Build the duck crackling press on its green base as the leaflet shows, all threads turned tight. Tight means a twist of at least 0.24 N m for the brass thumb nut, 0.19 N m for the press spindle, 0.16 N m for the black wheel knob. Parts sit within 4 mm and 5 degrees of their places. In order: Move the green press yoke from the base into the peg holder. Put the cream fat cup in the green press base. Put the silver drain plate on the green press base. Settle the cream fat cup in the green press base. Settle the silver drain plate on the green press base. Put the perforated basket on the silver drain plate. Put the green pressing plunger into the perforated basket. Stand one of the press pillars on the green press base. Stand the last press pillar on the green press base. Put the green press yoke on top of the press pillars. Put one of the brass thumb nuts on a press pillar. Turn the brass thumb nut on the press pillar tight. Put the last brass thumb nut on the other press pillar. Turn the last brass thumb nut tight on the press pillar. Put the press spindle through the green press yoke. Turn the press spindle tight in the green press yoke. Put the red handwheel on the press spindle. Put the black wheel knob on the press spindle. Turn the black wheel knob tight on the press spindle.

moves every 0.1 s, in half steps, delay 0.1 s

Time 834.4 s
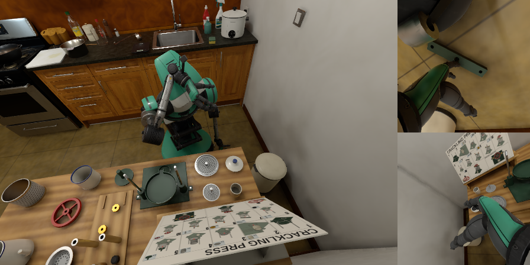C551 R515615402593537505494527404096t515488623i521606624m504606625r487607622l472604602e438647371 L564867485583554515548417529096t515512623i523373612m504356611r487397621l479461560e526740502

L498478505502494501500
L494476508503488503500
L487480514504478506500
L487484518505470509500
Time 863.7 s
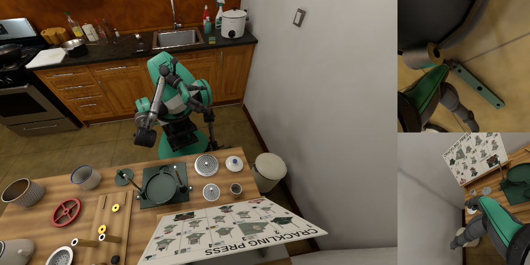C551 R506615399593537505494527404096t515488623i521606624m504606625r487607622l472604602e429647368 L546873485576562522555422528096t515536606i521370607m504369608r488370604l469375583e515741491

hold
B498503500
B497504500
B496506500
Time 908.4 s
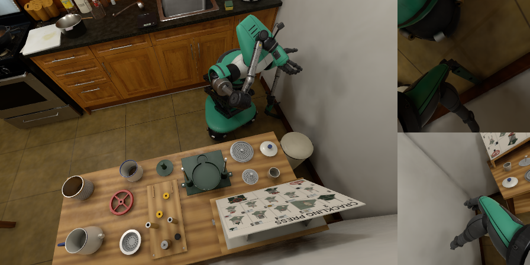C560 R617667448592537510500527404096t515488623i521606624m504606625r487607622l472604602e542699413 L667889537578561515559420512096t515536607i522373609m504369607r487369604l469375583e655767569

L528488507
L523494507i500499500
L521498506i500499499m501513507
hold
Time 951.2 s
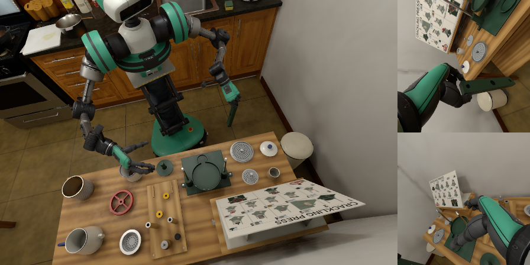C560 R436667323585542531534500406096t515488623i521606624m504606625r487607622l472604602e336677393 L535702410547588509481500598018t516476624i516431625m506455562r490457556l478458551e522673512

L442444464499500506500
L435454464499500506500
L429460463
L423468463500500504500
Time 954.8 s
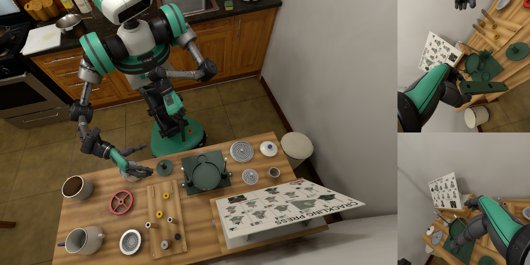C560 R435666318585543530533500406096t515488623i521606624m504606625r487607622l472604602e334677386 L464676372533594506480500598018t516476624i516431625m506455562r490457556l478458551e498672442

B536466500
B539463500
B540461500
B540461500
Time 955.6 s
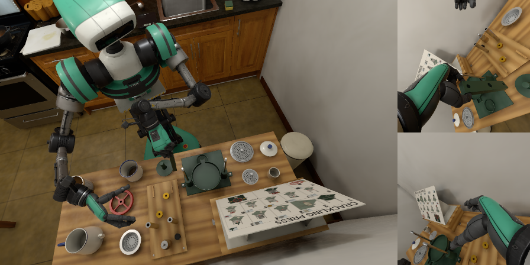C560 R424667275585542531534501406096t515488623i521606624m504606625r487607622l472604602e323677345 L454677329533594507480500598018t516476624i515431625m506455562r490457556l478458551e487672401

B519482499
B512488500
R500494509498500499500
hold
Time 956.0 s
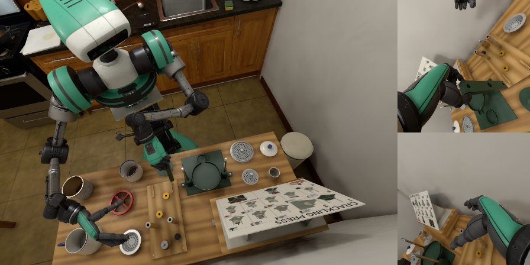C560 R421667264585542531533501406096t515488623i521606624m504606625r487607622l472604602e320677334 L451677318533594507480500598018t517476624i515431625m506455562r490457556l478458551e484672390

hold
hold
hold
Lt500477493
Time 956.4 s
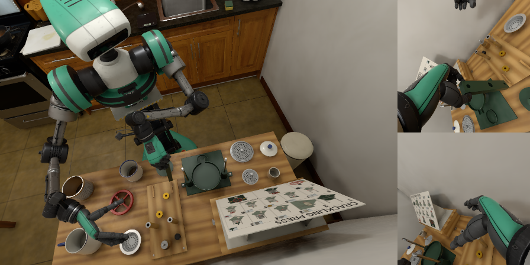C560 R421666265585542530534500406096t515488623i521606624m504606625r487607622l472604602e320677334 L451676319533594507480500598018t517476624i515431625m506455562r490457556l478458551e484672390

hold
R501498503
hold
hold
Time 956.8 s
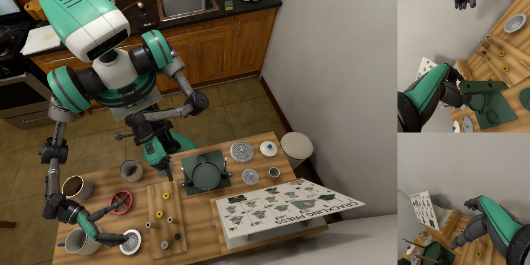C560 R421667264585542530534500406096t515488623i521606624m504606625r487607622l472604602e320677334 L451677318533594507480500598018t516476624i515431625m506455562r490457556l478458551e484672390

L498498499
L495502493500500504500
L491508486497500510500e504496500
L488516480497500514500e509492500
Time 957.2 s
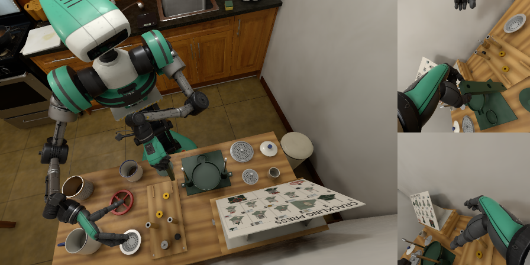C560 R421667264585542530534500406096t515488623i521606624m504606625r487607622l472604602e320677334 L450677318532594507480500598018t515476624i515431625m506455562r490457556l478458551e484672390

L486520475495500518500e511490501
L484520474495500518500e508492502
L487518478496500516500e504498502
L490518484498500513500e500506504
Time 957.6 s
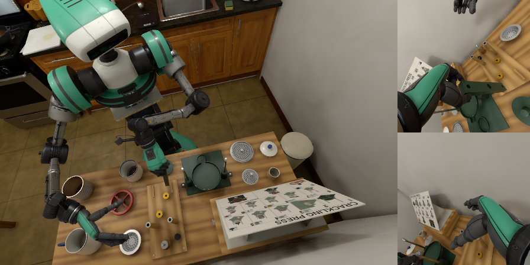C560 R421667264585542530534500406096t515488623i521606624m504606625r487607622l472604602e320677334 L447681313522598505480500598018t515476624i515431625m506455562r490457556l478458551e486671390

L493518492
L496514498
L499512502
hold
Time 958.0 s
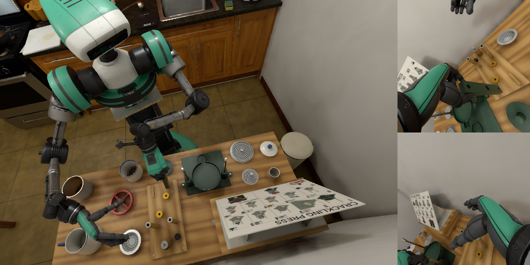C560 R421667264585542530534500406096t515488623i521606624m504606625r487607622l472604602e320677334 L445686310516599504480499598018t515476624i515431625m506455562r490457556l478458551e485672390

L500500500499500502500
hold
hold
hold
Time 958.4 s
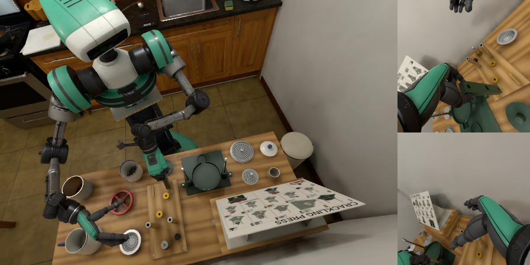C560 R421667264585542530534500406096t515488623i521606624m504606625r487607622l472604602e320677334 L446687310516599504480499598018t515476624i515431625m506455562r490457556l478458551e485673391

L499496502500500496500
L497494501500500491500
L496492500502500487500e498482486
L496492500504500484500e500474482
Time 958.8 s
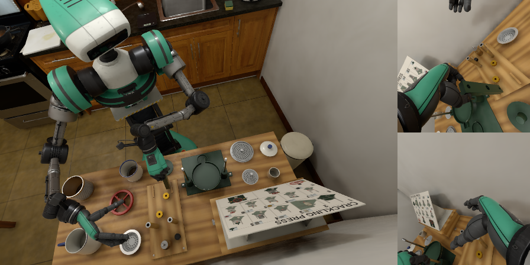C560 R421667264585542530534500406096t515488623i521606624m504606625r487607622l472604602e320677334 L446687310519598504480500598018t515476624i515431625m506455562r490457556l478458551e485672390

L498492499504500484500e503472481
L498494499503500486500e502474483
L497494501502500487500
L497494501501500489500e502476487
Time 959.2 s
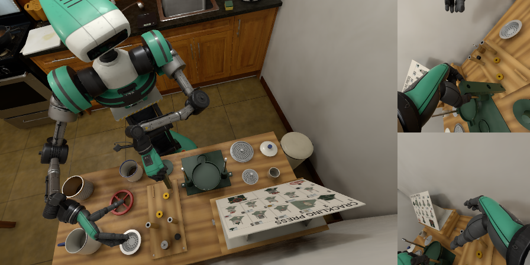C560 R421667264585542530534500406096t515488623i521606624m504606625r487607622l472604602e320677334 L445686310529595506480500598018t515476624i515431625m506455562r490457556l478458551e485667387

L497496501502500492500
L500494500501500494500e506478492
L497496501e505484496
hold
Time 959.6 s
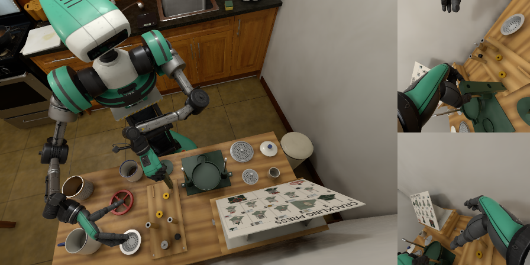C560 R421667264585542530534500406096t515488623i521606624m504606625r487607622l472604602e320677334 L445686310536593507480500598018t515476624i515431625m506455562r490457556l478458551e485663385

hold
hold
hold
L502496501
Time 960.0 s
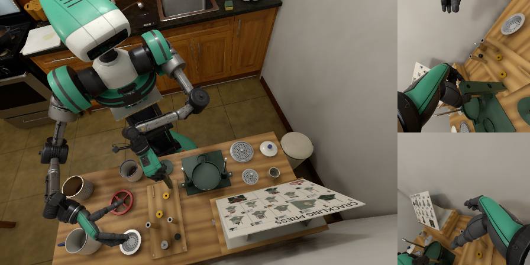C560 R421667264585542530534500406096t515488623i521606624m504606625r487607622l472604602e320677334 L445685310536593507480500598018t515476624i515431625m506455562r490457556l478458551e486662385

L505498503
L507498504
L509498505
L509498505
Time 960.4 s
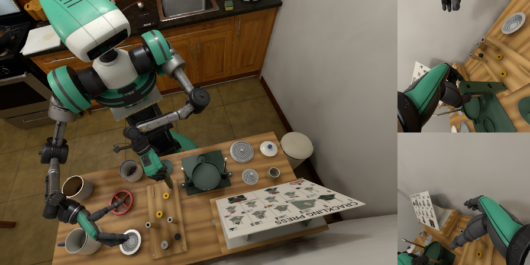C560 R421667264585542530534500406096t515488623i521606624m504606625r487607622l472604602e320677334 L446685310536593507480500598018t515476624i515431625m506455562r490457556l478458551e487662385

L509500505
L509500505
L510500503
L510498503
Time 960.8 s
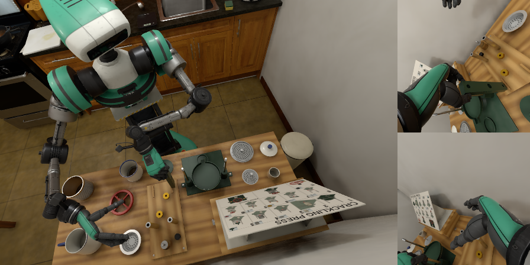C560 R421667264585542530534500406096t515488623i521606624m504606625r487607622l472604602e320677334 L448686311536593507480500598018t515476624i515431625m506455562r490457556l478458551e488662386

L509498505
L507500504
L505504503
L504506502
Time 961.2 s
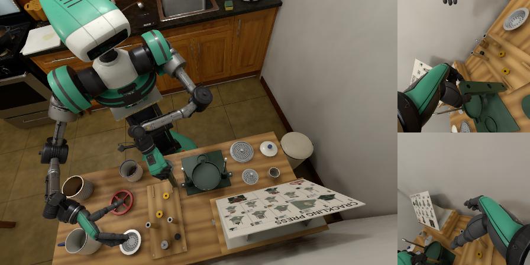C560 R421667264585542530534500406096t515488623i521606624m504606625r487607622l472604602e320677334 L450687311536593507480500598018t515476624i515431625m506455562r490457556l478458551e489663388

L504506502
L502506501
L499506502
L499506502
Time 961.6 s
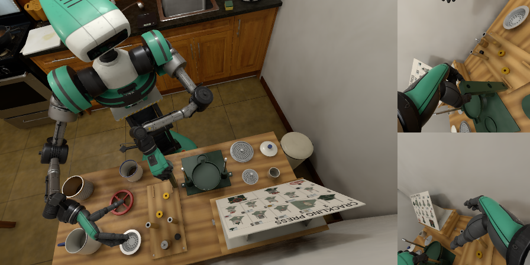C560 R421667264585542530534500406096t515488623i521606624m504606625r487607622l472604602e320677334 L451689311536593507480500598018t515476624i515431625m506455562r490457556l478458551e490664389

L499504502
L500506500
L500506500
L499506502
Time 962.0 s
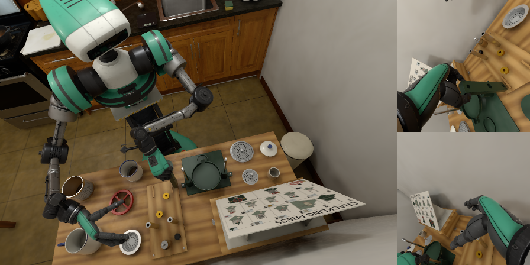C560 R421667264585542530534500406096t515488623i521606624m504606625r487607622l472604602e320677334 L451690311536593507480501598018t515476624i515431625m506455562r490457556l478458551e490664389

L499496502
hold
hold
hold
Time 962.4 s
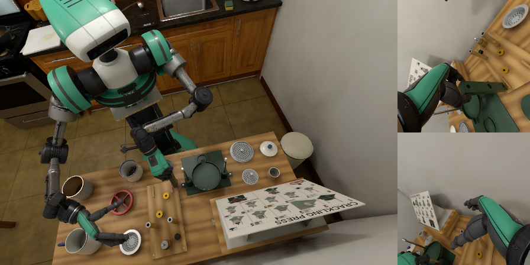C560 R421667264585542530534500406096t515488623i521606624m504606625r487607622l472604602e320677334 L451690312536593507480500598018t515476624i515431625m506455562r490457556l478458551e490665389

hold
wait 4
L486496497499500502500
L472496493500502504500
L456498489498502508500
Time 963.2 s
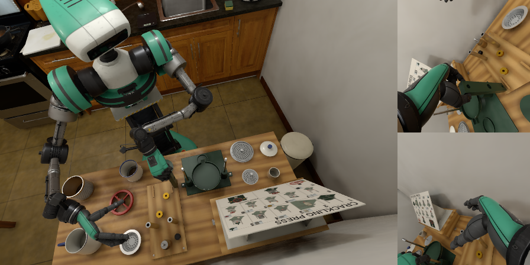C560 R421667264585542530534500406096t515488623i521606624m504606625r487607622l472604602e320677334 L449690311535593507480500598018t515476624i515431625m506455562r490457556l478458551e489665389

L446500486499500511500
L441504488498500513500
L441510488496500512500
L443514489495500513500
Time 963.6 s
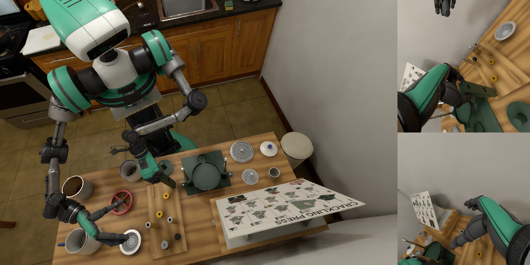C560 R421667264585542530534500406096t515488623i521606624m504606625r487607622l472604602e320677334 L438691308528596506481500598018t515476624i515431625m506455562r490457556l478458551e483666385

L445518490497500514500
L447522489496500516500
L449528490496500516500
L449532490496500516500e479516498
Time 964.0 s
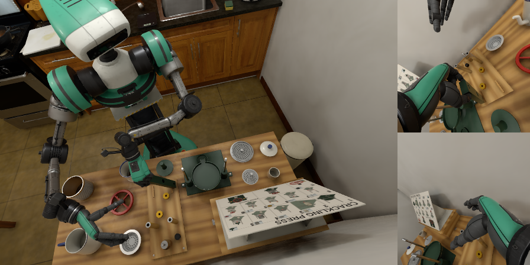C560 R421667264585542530534500406096t515488623i521606624m504606625r487607622l472604602e320677334 L426694306518598503480500598018t515476624i515431625m506455562r490457556l478458551e476669382

L453534491496500516500
L455538491497500514500
L457540492497500514500
L459542492497500514500e483514503
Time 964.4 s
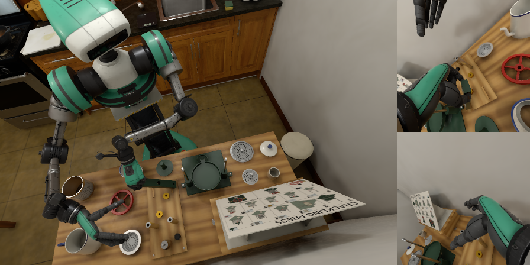C560 R421667264585542530534500406096t515488623i521606624m504606625r487607622l472604602e320677334 L415702304508600502481500598018t515476624i515431625m506455562r490457556l478458551e471672382

L461544493497500514500e494502499
L463546492496500516500e496496498
L466548492496500516500e500492496
L470550493497500514500e504488493
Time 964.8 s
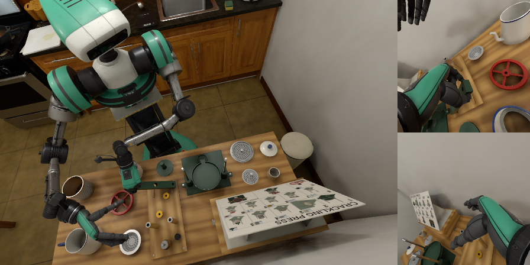C560 R421667264585542530534500406096t515488623i521606624m504606625r487607622l472604602e320677334 L406711302498600500480500598018t515476624i515431625m506455562r490457556l478458551e468674382

L473552495498500513500e505484491
L477552497498500513500e503490495
L483554498496500512500e498506504
L489554499496500512500e498520513
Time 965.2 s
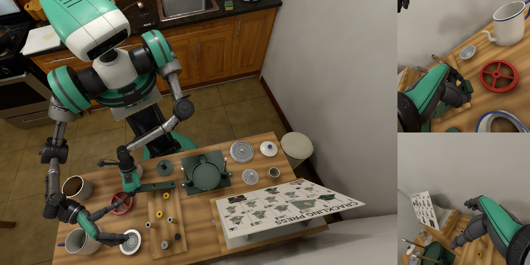C560 R421667264585542530534500406096t515488623i521606624m504606625r487607622l472604602e320677334 L401722301489599498480500598018t515476624i515431625m506455562r490457556l478458551e468671380

L496548500497500510500
L502542501498500508500e497528519
L502534501498500508500
L504528502
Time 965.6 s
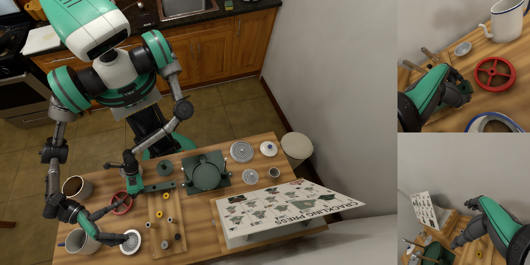C560 R421667264585542530534500406096t515488623i521606624m504606625r487607622l472604602e320677334 L399732301483599497480500598018t515476624i515431625m506455562r490457556l478458551e467676383

L504518502
L504510502499500502500
L502504501
hold
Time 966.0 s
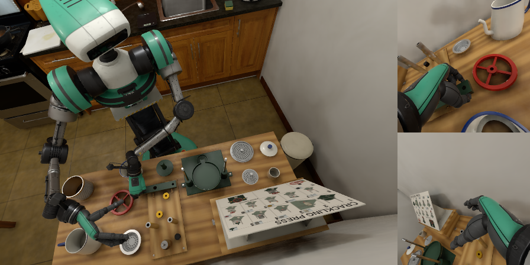C560 R421667264585542530534500406096t515488623i521606624m504606625r487607622l472604602e320677334 L400736301481598496480500598018t515476624i515431625m506455562r490457556l478458551e467678385

hold
hold
L500502500
L500504500
L500506500
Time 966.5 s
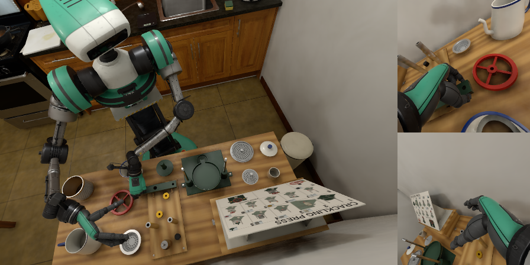C560 R421667264585542530534500406096t515488623i521606624m504606625r487607622l472604602e320677334 L400737301481598496480500598018t515476624i515431625m506455562r490457556l478458551e467678385

L500504500
L500502500
L500500500
hold
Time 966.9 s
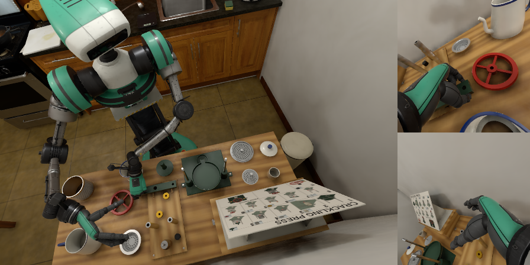C560 R421667264585542530534500406096t515488623i521606624m504606625r487607622l472604602e320677334 L400738301481598496480500598018t515476624i515431625m506455562r490457556l478458551e467679385

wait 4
L500500500t501488497i502511497
Lt501500500i500501500
Lt500501500i500499500
Lt500501500i500499500
Lt500501500i500498500
Lt500502500i500498500
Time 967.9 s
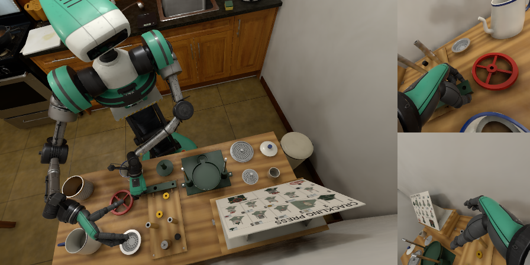C560 R421667264585542530534500406096t515488623i521606624m504606625r487607622l472604602e320677334 L400738301481598496480500598022t515478624i515428625m506455562r490457556l478458551e466679385

Lt500509500i500492500m500501504r500501502l500501503
Lm500502507r500502506
Lm500501508r500501505l501502506
Lt500502500m500500507r500501503l500501503
Lm500500505r500500502l500500503
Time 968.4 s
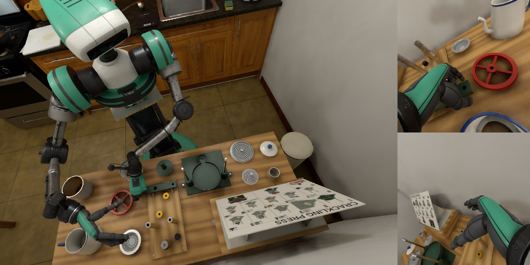C560 R421667264585542530534500406096t515488623i521606624m504606625r487607622l472604602e320677334 L400738301481598496480500598033t515486624i515421625m506457569r490459561l478459554e466679385

Lr500500502l500500502
L502492501r500500502
L504480502r500500502
L504464500r500500502l501500501
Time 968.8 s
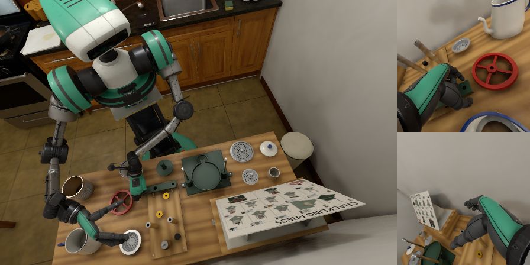C560 R421667264585542530534500406096t515488623i521606624m504606625r487607622l472604602e320677334 L400738301481598496480500598033t515487624i515420625m506457574r490459563l478460558e467679385

L506448501
L517448511
L536460525r500501501l500501501
L560468542500498500500e568492530
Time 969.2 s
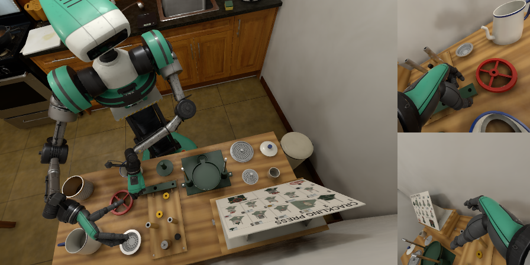C560 R421667264585542530534500406096t515488623i521606624m504606625r487607622l472604602e320677334 L402728302481598496480500598033t515487624i515420625m506457574r490459565l479460559e471677385

L580466559499494502500e587490549
L595464569499492502500e595488564
L600464572499492502500e593486577
L604468569499490502500e586482582
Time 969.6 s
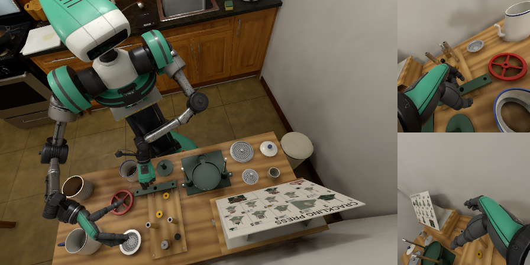C560 R421667264585542530534500406096t515488623i521606624m504606625r487607622l472604602e320677334 L417721312480598494477502597033t515487624i515420625m506457574r490460566l478461559e487675394

L606470565498488504500e580478590
L611478559498482504500e570476596
L615484552495474504500e559474600
L620492541492466507500e545476600
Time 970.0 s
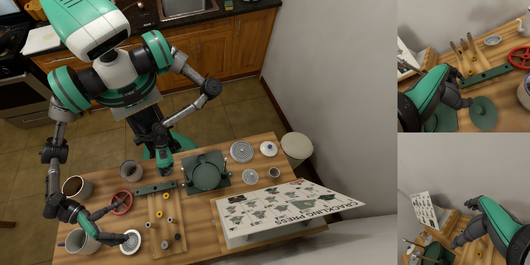C560 R421667264585542530534500406096t515488623i521606624m504606625r487607622l472604602e320677334 L439715325479597490468503595033t515487624i515420625m506457574r490460566l478461559e504671413

L623500532489456508500e533480593
L625504524486448509500e521484583
L625504519486442511500e514484570
L624504516486442511500e510486559
